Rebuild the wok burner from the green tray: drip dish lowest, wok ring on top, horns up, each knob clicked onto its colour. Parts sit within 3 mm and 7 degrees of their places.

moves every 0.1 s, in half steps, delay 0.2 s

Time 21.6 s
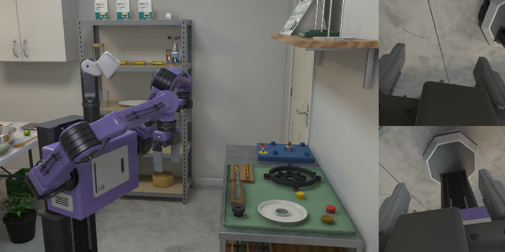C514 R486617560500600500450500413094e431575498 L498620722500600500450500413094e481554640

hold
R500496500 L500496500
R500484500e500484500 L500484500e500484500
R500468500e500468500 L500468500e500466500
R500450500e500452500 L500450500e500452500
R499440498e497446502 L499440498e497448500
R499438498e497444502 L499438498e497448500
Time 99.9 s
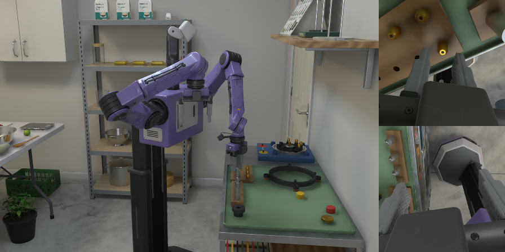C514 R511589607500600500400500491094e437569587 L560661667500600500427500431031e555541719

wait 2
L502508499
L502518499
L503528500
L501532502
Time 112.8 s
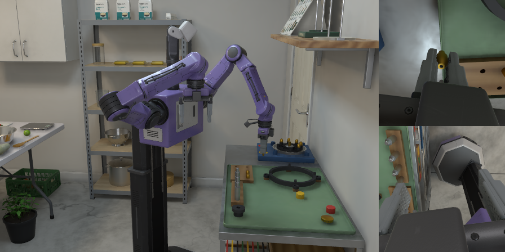C514 R511589607500600500400500491094e437569587 L601653709500600499466499406015e566535754

L595492580502484499500e526524548
L595496580500484500500
L592500579500484500500
L590504579502486499500
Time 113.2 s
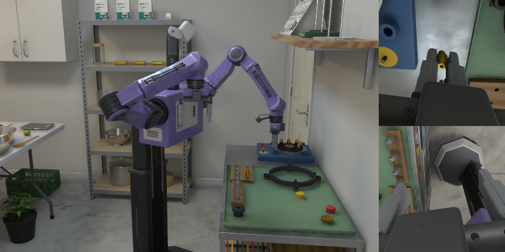C514 R511589607500600500400500491094e437569587 L617651723500600500476500403015e570538763

L585506572502488499500
L574508560502492499500
L560508551500494500500
L541506535
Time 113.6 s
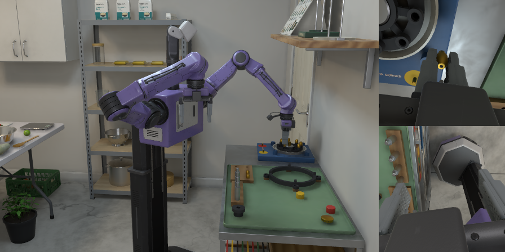C514 R511589607500600500400500491094e437569587 L634651737500600500484500401015e576545769

L526504523
L512502511500498497500
hold
hold
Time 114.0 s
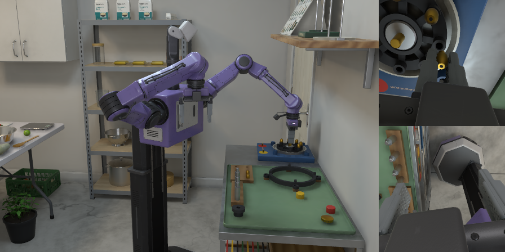C514 R511589607500600500400500491094e437569587 L643652744500600500487499401015e579550772

hold
hold
L500512500
L500522500e510516503
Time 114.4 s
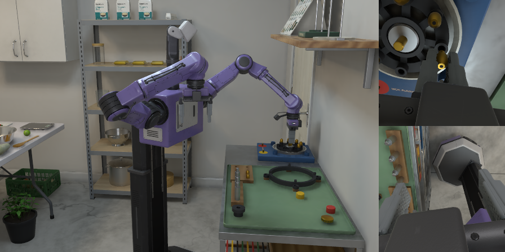C514 R511589607500600500400500491094e437569587 L643652745501600500488500401015e579550771

L500526500
L500522500
L500518500
L503516500
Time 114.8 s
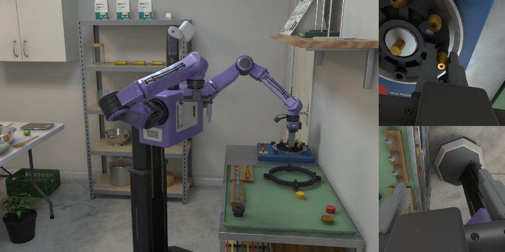C514 R511589607500600500400500491094e437569587 L643656745501600500488500401015e580551772

L503514500
L503512500
hold
hold
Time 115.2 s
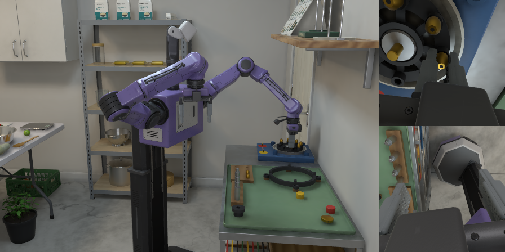C514 R511589607500600500400500491094e437569587 L643659745501600500488500401015e581553771

L500502500
hold
hold
L500502500500500500512
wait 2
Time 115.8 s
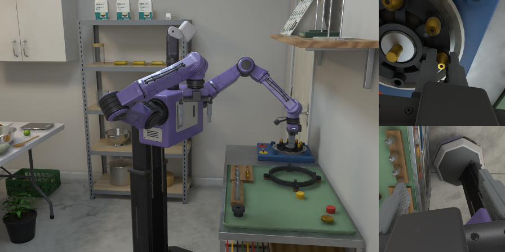C514 R511589607500600500400500491094e437569587 L643659745501600500488500401015e582553771

L500500500
L500498500
L500492500
L500484500
L500474500
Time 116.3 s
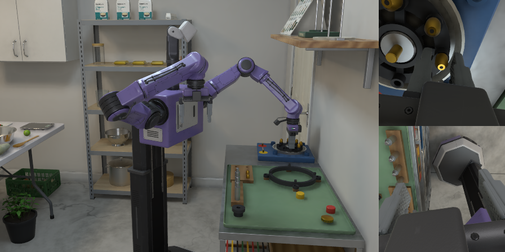C514 R511589607500600500400500491094e437569587 L643659745501600500488500401027e582553771

L496468498
L482464485500502500500
L464466466500504500504
L443472443501508502500
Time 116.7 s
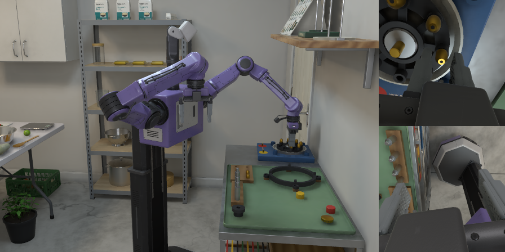C514 R511589607500600500400500491094e437569587 L643656745501600500488500401027e580551772

L423478422501510502500
L411486411501512502500e470460467
L406492407498512501500
L406498407498514501500
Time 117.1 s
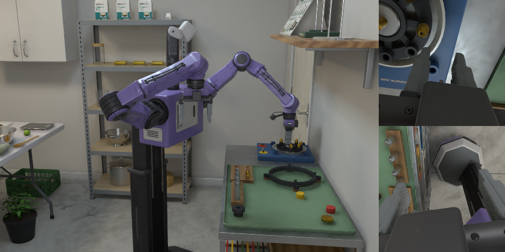C514 R511589607500600500400500491094e437569587 L635650736501600500484500401031e576545768

L406502407498516501500
L406506405500516503500
L406510405500516503500
L406514405501516502500e484490438
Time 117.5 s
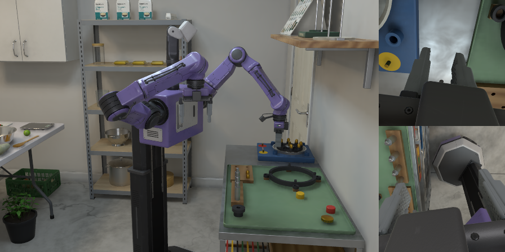C514 R511589607500600500400500491094e437569587 L618649719501600500475500403031e570538760

L406518407500516500500
L406522407498514501500
L407528409498514501500
L410532409498514501500
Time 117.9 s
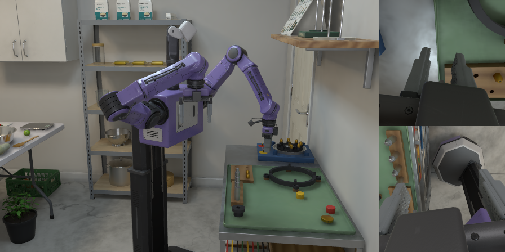C514 R511589607500600500400500491094e437569587 L601652702500600501466501406031e566536749

L415534413498512501500
L426532425498510501500
L439526438498508501500
L457520457
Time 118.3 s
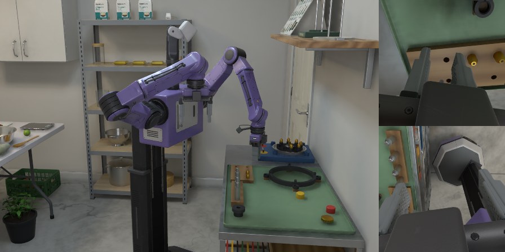C514 R511589607500600500400500491094e437569587 L586656688500600501459501409031e562537734

L472512471
L485508486
hold
hold
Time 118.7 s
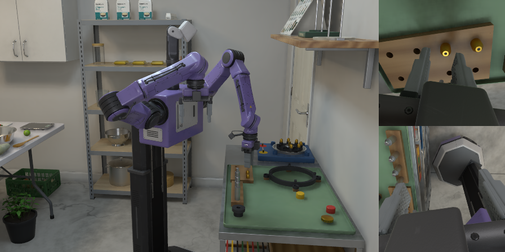C514 R511589607500600500400500491094e437569587 L575661677500600500455500411031e559539725

hold
L501520502
L501540502500502500500e516524481
L501546502
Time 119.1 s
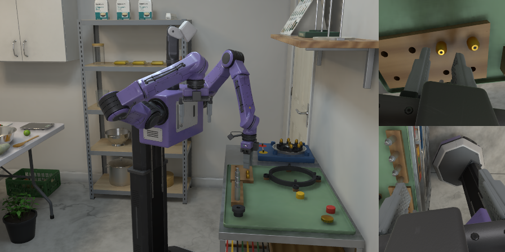C514 R511589607500600500400500491094e437569587 L574662676500600500455500411031e559540725

L502538499
L501522502
L500510500
hold
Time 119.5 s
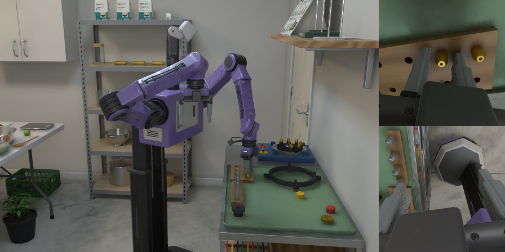C514 R511589607500600500400500491094e437569587 L575669676500600500454500411031e561544721

hold
hold
L501500502500500500469
hold
hold
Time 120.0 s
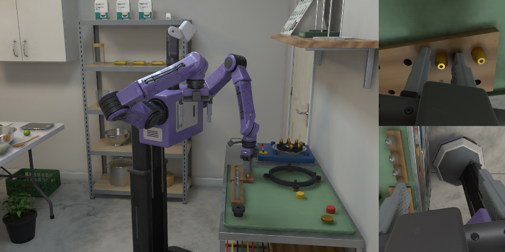C514 R511589607500600500400500491094e437569587 L575670676500600500454500411031e561545721

hold
L500496500
L500488500
L498478501
L498470501
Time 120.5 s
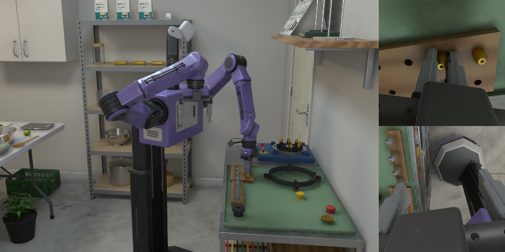C514 R511589607500600500400500491094e437569587 L575670677500600500454500411015e561544721

L504464509500498500500
L514460524500496500500
L531458547500492500500
L548460572500488500500
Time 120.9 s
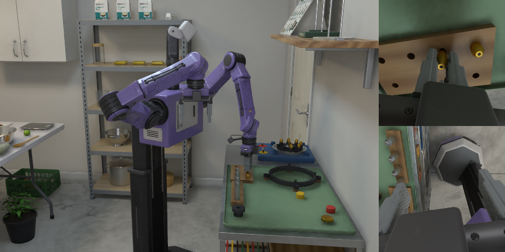C514 R511589607500600500400500491094e437569587 L575665677500600500455500411015e560541723

L559464591500486500500
L566466601500484500500e515478587
L565470603503482500500e512482587
L566472605503480500500
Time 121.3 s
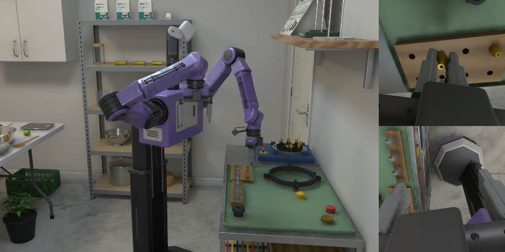C514 R511589607500600500400500491094e437569587 L582658688500600499460499408015e561536735

L566476605502480499500
L569478605502478499500
L569482605502478499500
L569486605502478499500
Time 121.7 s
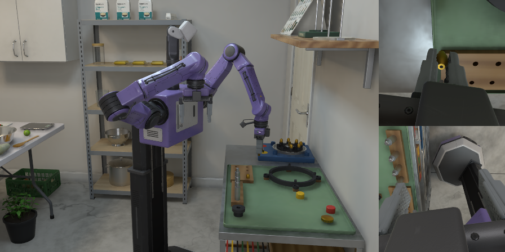C514 R511589607500600500400500491094e437569587 L594653707500600499471499404015e563533751

L570490607502480499500e508508567
L570494607502478499500
L571498609500480500500
L571502609502480499500
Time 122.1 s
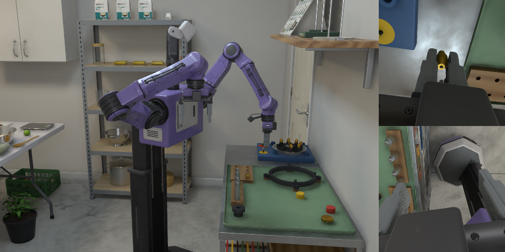C514 R511589607500600500400500491094e437569587 L606650725500600499484499401015e564533763

L570506607502482499500
L567508602502484499500
L560510592502486499500e517530542
L551512579502488499500e515530536
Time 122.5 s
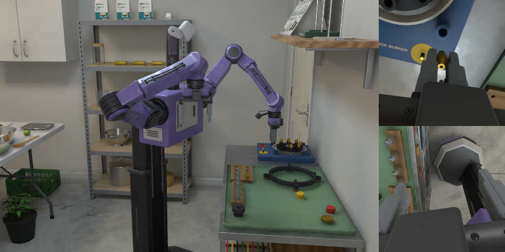C514 R511589607500600500400500491094e437569587 L619650744500600499496499400015e566537774

L540510560502492499500
L527506542
L516502523502498499500
L507502510
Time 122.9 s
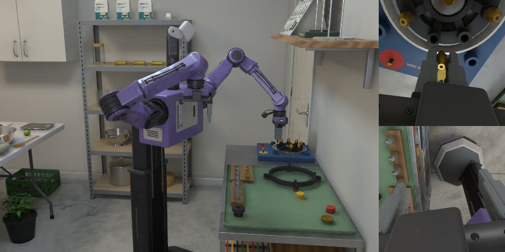C514 R511589607500600500400500491094e437569587 L629652759500600499504499400015e569542781

L502500503
hold
hold
hold
